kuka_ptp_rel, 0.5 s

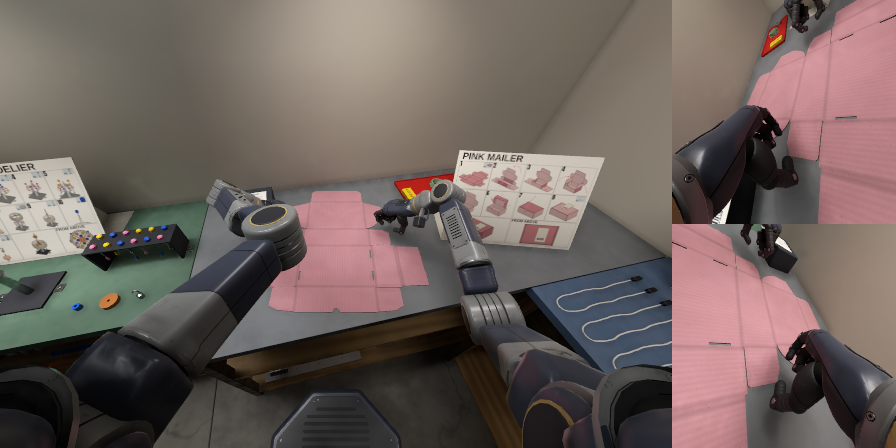R joints 23 50 -29 54 56 -75 -56, 634 -181 842, 4 7 -100, 57 82 8, 22, tips 17 21 106, 17 72 108, 6 44 74, -10 40 66, -21 39 60. L joints -18 79 103 54 -46 -80 -104, 632 181 840, 4 -6 -100, -57 82 -7, 22, tips 17 -21 106, 17 -73 108, 6 -44 74, -10 -40 66, -21 -39 59. Torso joints 561. Base. Head 0 47. Camera 116 0 1422, 68 0 -73, 0 -100 0

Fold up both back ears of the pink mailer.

R: PTP_REL {A1 -0.83, A2 0.63, A3 0.27, A4 -2.79, A5 0.35, A6 1.35, A7 -1.45}
R: GRIP(21.5)
L: PTP_REL {A1 1.31, A2 -0.94, A3 -0.09, A4 -2.95, A5 0.26, A6 1.40, A7 0.72}
L: GRIP(21.8)
